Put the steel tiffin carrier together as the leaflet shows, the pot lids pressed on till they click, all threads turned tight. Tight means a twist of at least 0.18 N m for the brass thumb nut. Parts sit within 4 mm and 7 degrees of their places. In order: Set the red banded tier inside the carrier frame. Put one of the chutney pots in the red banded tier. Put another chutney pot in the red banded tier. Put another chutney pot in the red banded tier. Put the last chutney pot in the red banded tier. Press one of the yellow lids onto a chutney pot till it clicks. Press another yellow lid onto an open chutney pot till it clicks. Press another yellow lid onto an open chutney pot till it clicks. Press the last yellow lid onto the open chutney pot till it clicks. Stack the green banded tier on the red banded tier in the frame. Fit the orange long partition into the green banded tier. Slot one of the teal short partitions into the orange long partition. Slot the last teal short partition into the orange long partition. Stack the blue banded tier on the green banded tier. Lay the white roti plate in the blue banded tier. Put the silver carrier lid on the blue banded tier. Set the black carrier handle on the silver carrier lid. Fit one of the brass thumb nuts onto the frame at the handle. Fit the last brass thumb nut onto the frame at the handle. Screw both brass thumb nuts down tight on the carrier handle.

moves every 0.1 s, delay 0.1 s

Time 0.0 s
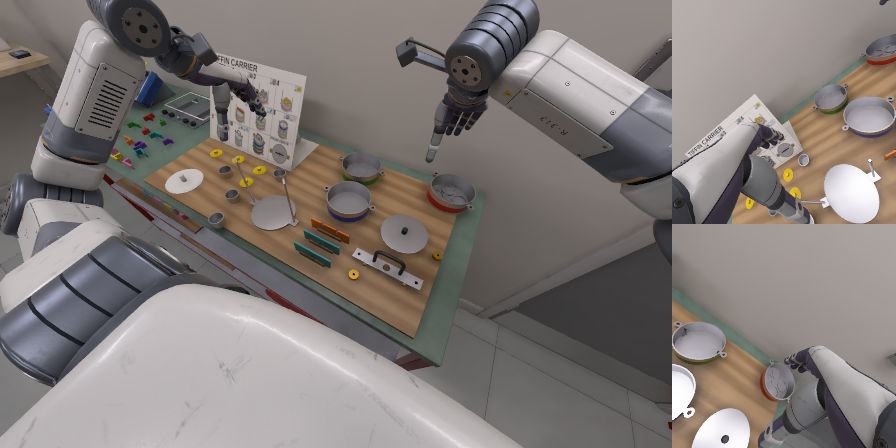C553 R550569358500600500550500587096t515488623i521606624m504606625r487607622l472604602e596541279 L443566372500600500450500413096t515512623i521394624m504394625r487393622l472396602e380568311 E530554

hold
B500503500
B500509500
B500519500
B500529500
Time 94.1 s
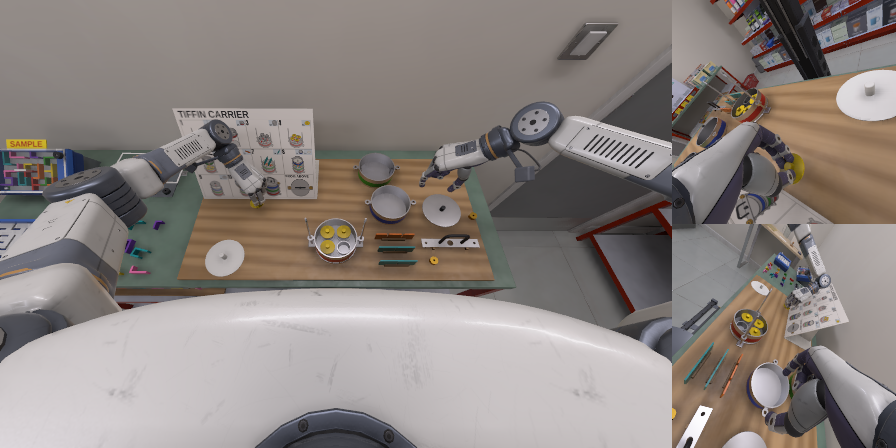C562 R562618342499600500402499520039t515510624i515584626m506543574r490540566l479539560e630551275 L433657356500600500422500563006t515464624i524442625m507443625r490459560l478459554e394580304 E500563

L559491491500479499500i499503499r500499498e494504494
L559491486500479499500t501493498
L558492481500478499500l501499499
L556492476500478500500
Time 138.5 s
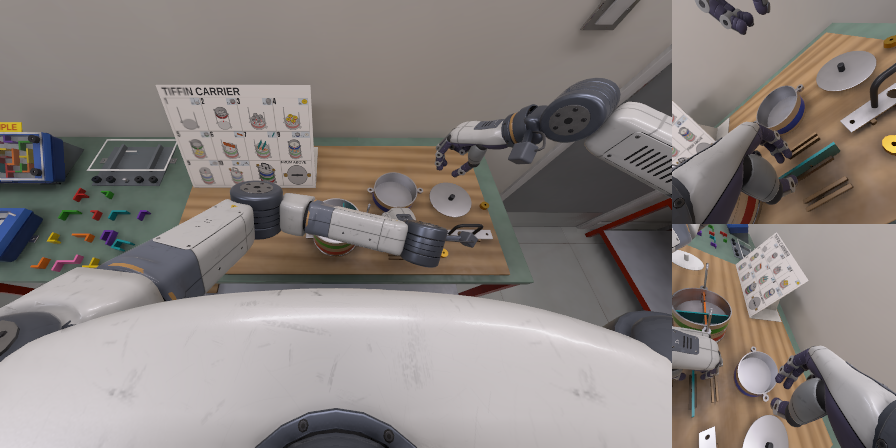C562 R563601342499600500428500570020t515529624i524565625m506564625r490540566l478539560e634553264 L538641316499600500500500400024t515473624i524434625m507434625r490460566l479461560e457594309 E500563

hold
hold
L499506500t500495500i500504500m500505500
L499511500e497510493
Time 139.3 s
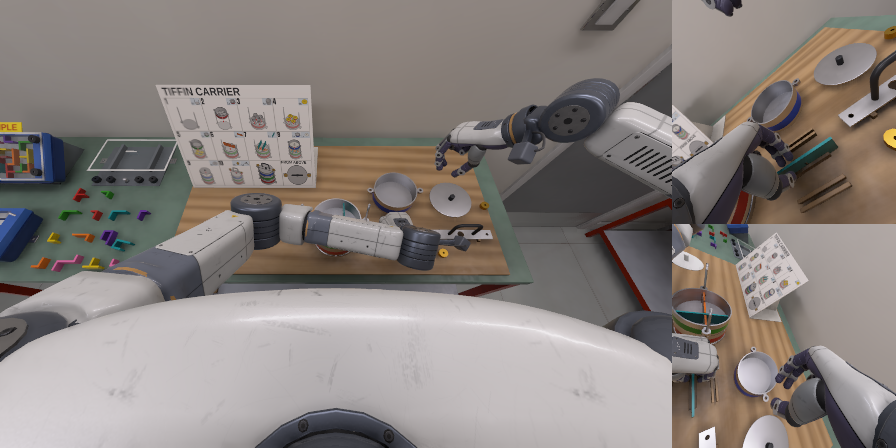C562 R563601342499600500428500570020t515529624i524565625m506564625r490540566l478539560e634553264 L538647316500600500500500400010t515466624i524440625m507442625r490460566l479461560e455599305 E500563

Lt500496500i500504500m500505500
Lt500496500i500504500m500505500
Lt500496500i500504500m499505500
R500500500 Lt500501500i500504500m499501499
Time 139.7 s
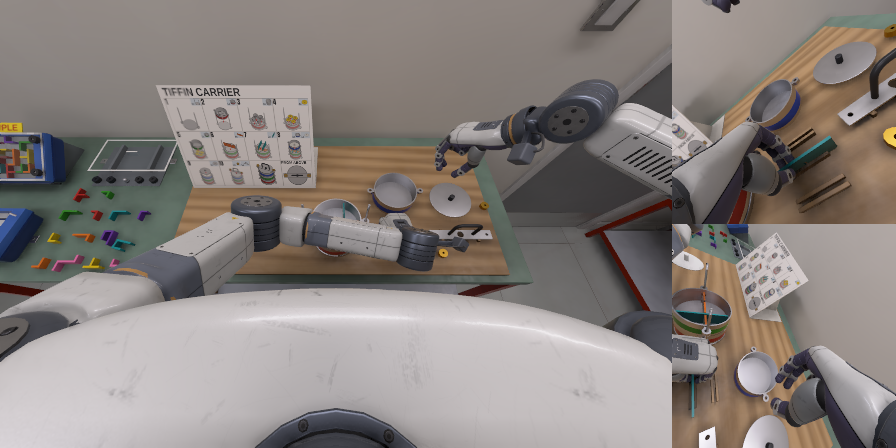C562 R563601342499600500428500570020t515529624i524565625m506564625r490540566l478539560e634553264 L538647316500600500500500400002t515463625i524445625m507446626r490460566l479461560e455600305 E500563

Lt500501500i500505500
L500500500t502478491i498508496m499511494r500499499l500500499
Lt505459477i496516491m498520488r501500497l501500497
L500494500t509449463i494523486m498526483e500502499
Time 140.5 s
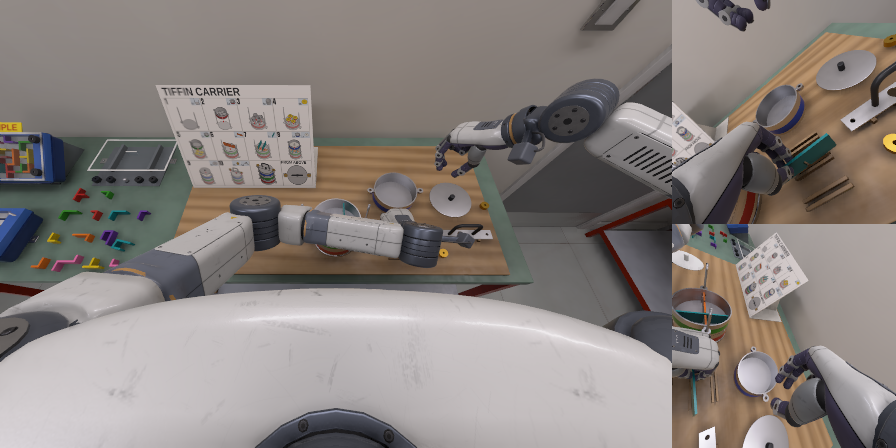C562 R563601342499600500428500570020t515529624i524565625m506564625r490540566l478539560e634553264 L538639316501600500499500400000t515460623i523447625m506448625r490460561l479461555e455599305 E500563

L482450493500514500500e481479519
L477457493500518500500r500499497l500499498e472474522
L474464493500520500500e466475520
L474472494500521500500
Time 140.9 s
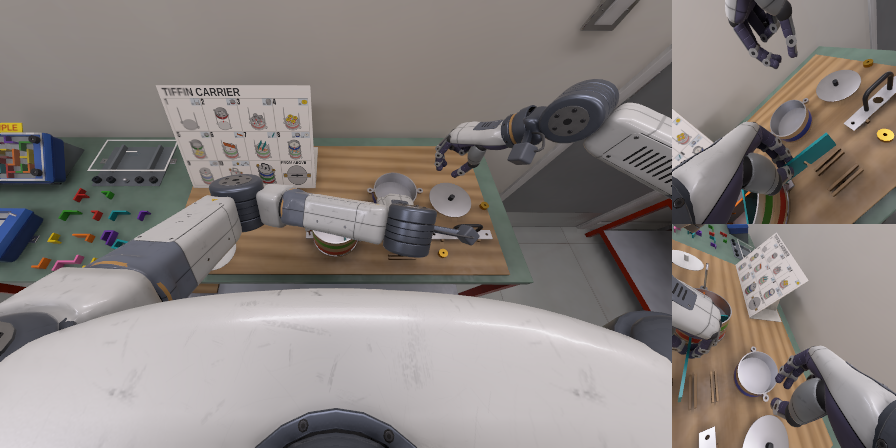C562 R563601342499600500428500570020t515529624i524565625m506564625r490540566l478539560e634553264 L529620313501600500477500403000t516460623i523447625m506448625r491459558l479460553e445589313 E500563

L474477495500521500500r499499499l500499499
L475480497500521500500
L476483498500521501500
L476485501500521500500t507453466r500499499l500499499
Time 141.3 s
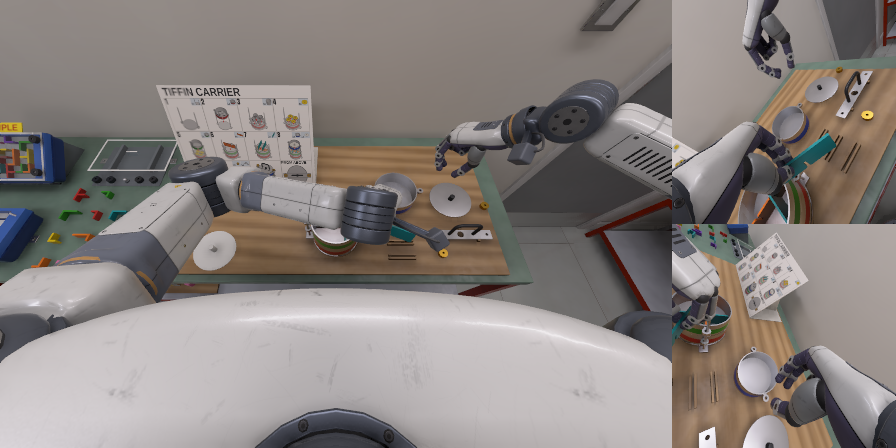C562 R563601342499600500428500570020t515529624i524565625m506564625r490540566l478539560e634553264 L520611312501600500450501413000t516460623i523447625m506448625r490459557l478459552e430584316 E500563

L477488502499521500500
L477490504499521500500
L477491505500521500500
L477492507500521500500e456482492
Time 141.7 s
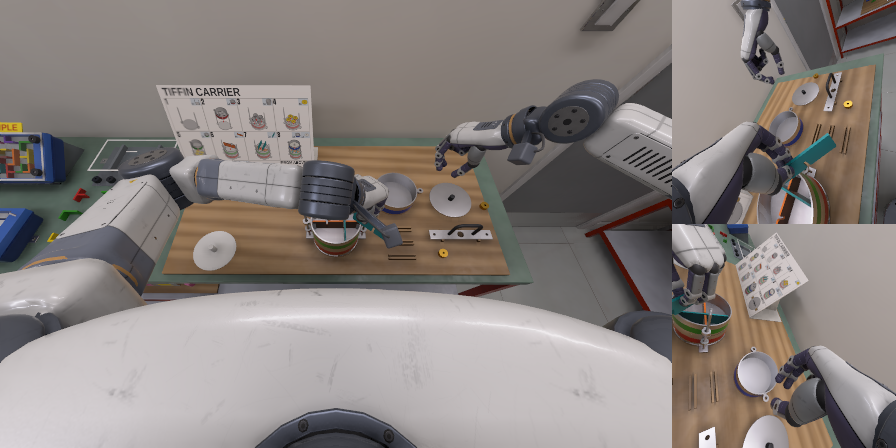C562 R563601342499600500428500570020t515529624i524565625m506564625r490540566l478539560e634553264 L512608313500600500430500428000t516460623i523447625m506448625r490458556l478458551e418580316 E500563

L478494508500521500500
L479496511500521500500
L479498512500521500500
L479500514500521500500
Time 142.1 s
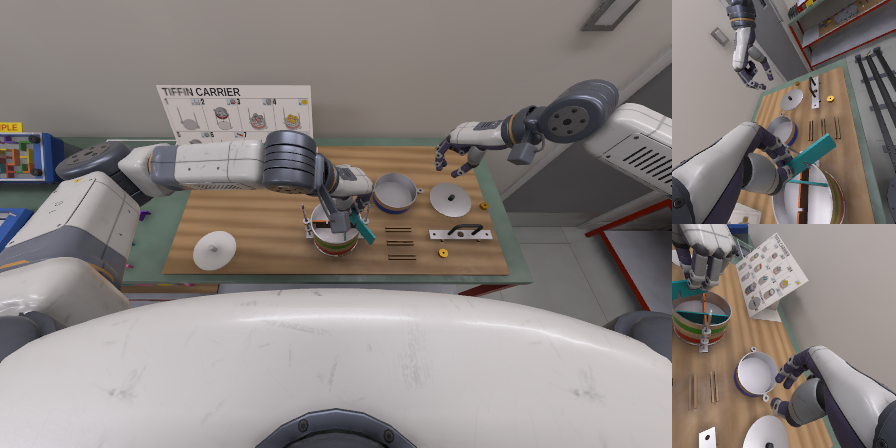C562 R563601342499600500428500570020t515529624i524565625m506564625r490540566l478539560e634553264 L502605317500600500411500454000t516460623i523447625m506448625r490458556l478458551e399572311 E500563

L479502515500521500500
L480506517499521500500
L480509518499521500500t507453467i495524486m497526481r500499500
L482515519500520500500
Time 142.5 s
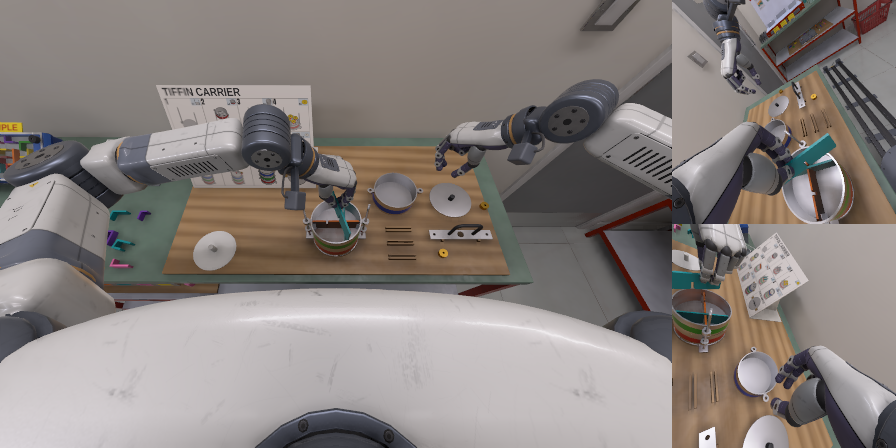C562 R563601342499600500428500570020t515529624i524565625m506564625r490540566l478539560e634553264 L494607323500600499402500480000t516460623i523447625m506448625r490458556l478458551e390569306 E500563

L485521518500518500500
L489525513500513500500
L494525507500507500500
L497520503501503500500
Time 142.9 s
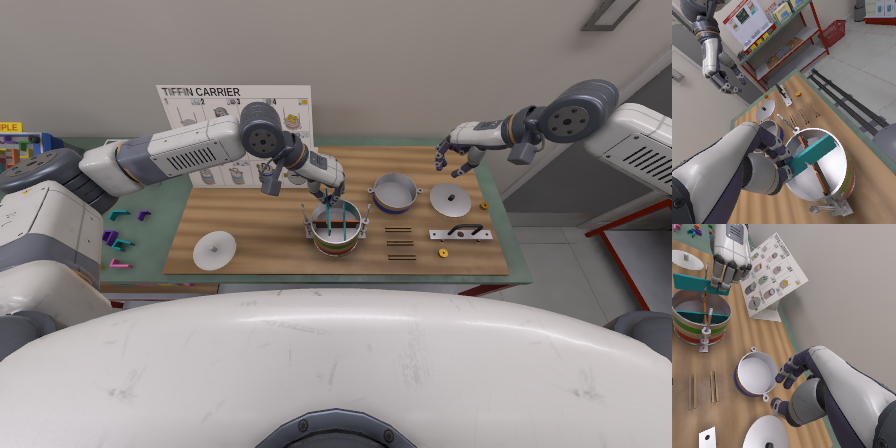C562 R563601342499600500428500570020t515529624i524565625m506564625r490540566l478539560e634553264 L490616328500600499400500498000t516460623i523447625m506448625r490457556l478458551e388571303 E500563

hold
L500503500
hold
hold
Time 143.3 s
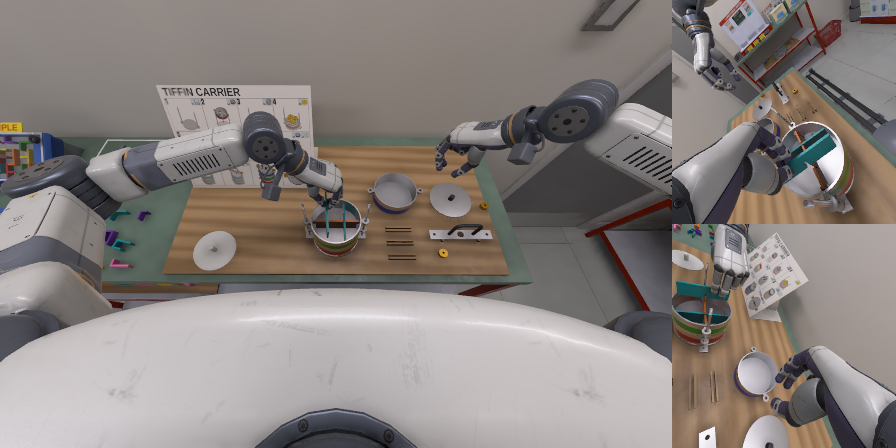C562 R563601342499600500428500570020t515529624i524565625m506564625r490540566l478539560e634553264 L489619328500600500400500499000t516460623i523447625m506448625r490457556l478458551e388572303 E500563

L500500500
hold
L500500500499502498500
L500500501498503496500
L499501501498505495500
L499502501498505495500t506453468i495523487m497527481
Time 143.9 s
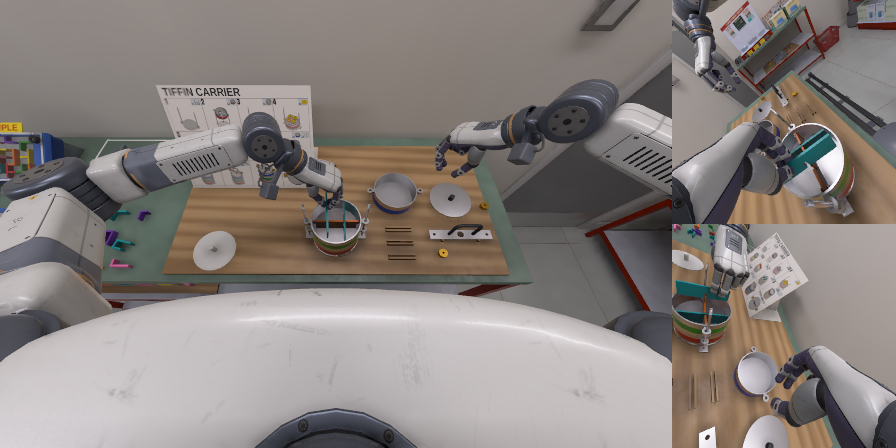C562 R563601342499600500428500570020t515529624i524565625m506564625r490540566l478539560e634553264 L490619328504600498400504502000t516460623i523447625m506448625r490457556l478458551e388573302 E500563

L499505500499504496500
L500508500499502497500
L500511500499501499500
L500513500
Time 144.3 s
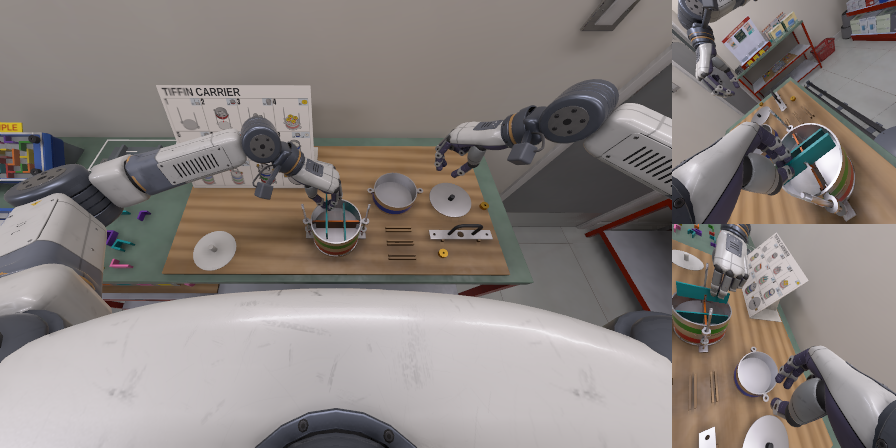C562 R563601342499600500428500570020t515529624i524565625m506564625r490540566l478539560e634553264 L490621328508600496401509506000t516460624i523447625m506449625r490457556l478458551e387575301 E500563

L500515500
L500515500
L500515500
L500514500e501503499
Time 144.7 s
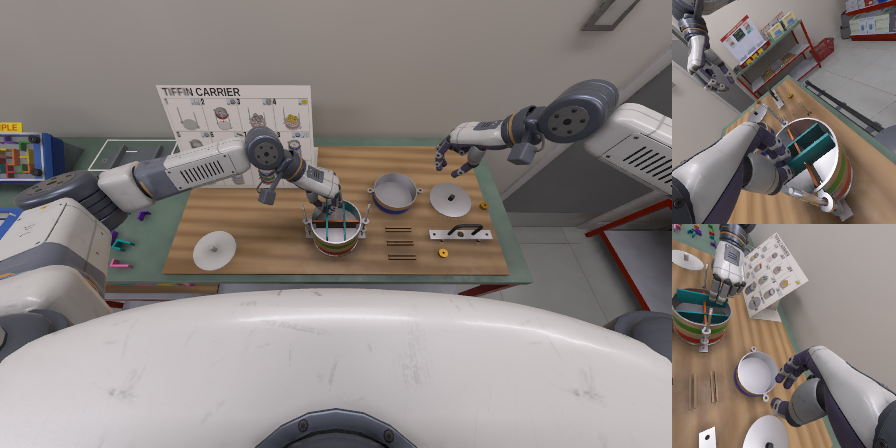C562 R563601342499600500428500570020t515529624i524565625m506564625r490540566l478539560e634553264 L490627328508600496401508506000t516460624i523447625m506449625r490457556l478458551e388578300 E500563

L500514500e501503499
L501513500e501503500
L501509500
hold
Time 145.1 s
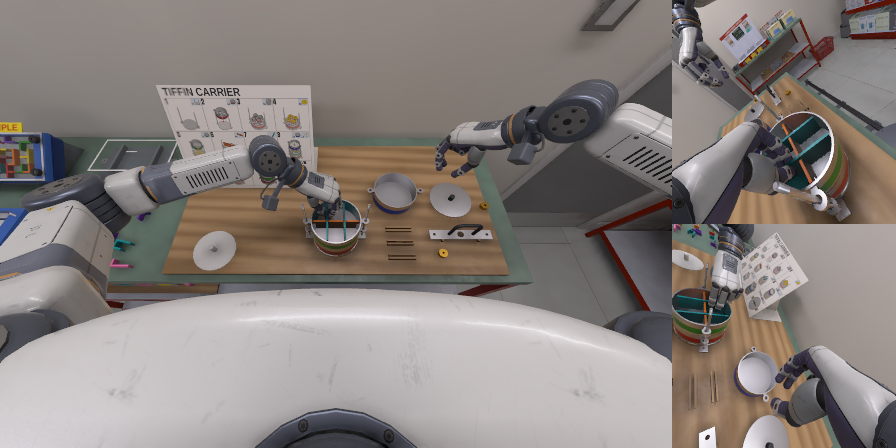C562 R563601342499600500428500570020t515529624i524565625m506564625r490540566l478539560e634553264 L490632328508600496401508506000t516460624i523447625m506449625r490457556l478458551e388579300 E500563

hold
hold
R498503500501503499500t500496500i500504500m500504500 L500501500t503463479i497518491m498521486
R496507500502507499500 L500502500t500486495i499506498m499508496
R492511499504512499500 L500501500t500501500i501499500m500499500
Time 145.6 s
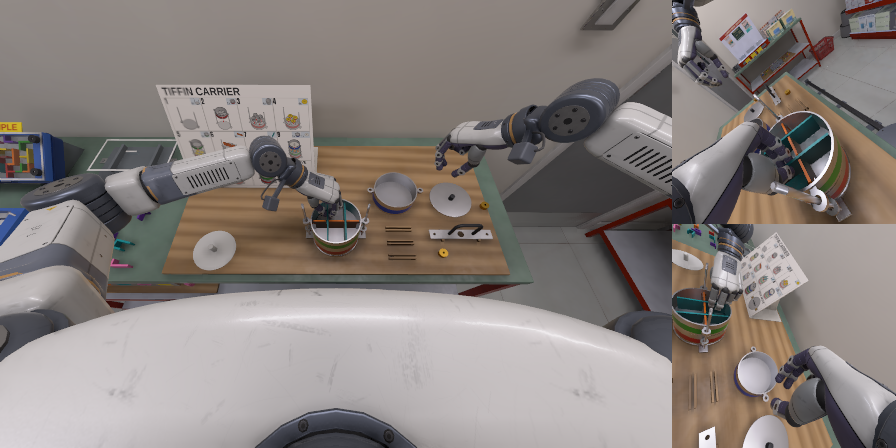C562 R562601342500600500430500571024t515527624i524567625m506566625r490540566l478539560e634553264 L490632328508600496401508506000t516460624i521447625m506449625r490457556l478458551e389579300 E500563

R489514499505516499500 L499499500t500503500i501497500m500497500
R487516499505518499500 L499490500t500504500i500495500m500495500
R486517499505518500500 L500478500t500509500i500489500m500487500r500501502l501502502
R486517499506518500500 L498461501t500508500i501492500m500490500r500502506l500501503
